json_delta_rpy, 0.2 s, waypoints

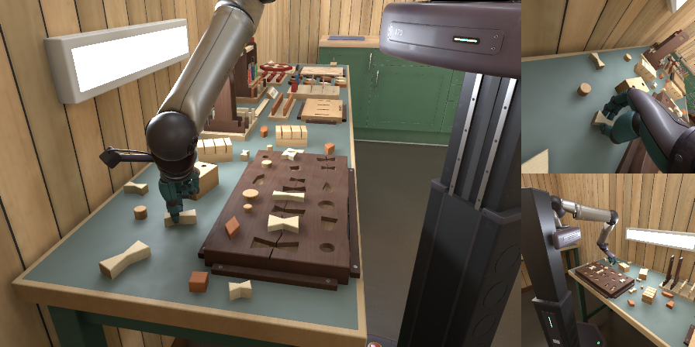R 486 -239 24, 0 0 -100, -20 -98 0, 10, tips 15 35 124, 24 60 125, 6 60 125, -10 40 58, -21 41 53. Base. Camera 583 432 429, -36 -83 -43, -92 40 -1

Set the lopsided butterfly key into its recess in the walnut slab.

{"arm": {"position": {"x": -2.3, "y": 1.6, "z": 16.9}, "rotation": {"roll": 0.0, "pitch": 0.0, "yaw": -0.2}, "grip": 0.00, "thumb": {"thumb_x": 1.0, "thumb_y": 9.3, "thumb_z": -2.9}, "index": {"index_x": -0.7, "index_y": -5.0, "index_z": -1.7}, "middle": {"middle_x": -0.3, "middle_y": -3.8, "middle_z": -1.6}, "ring": {"ring_x": 0.0, "ring_y": 0.9, "ring_z": -1.1}, "little": {"little_x": 0.1, "little_y": 0.9, "little_z": -1.4}}}
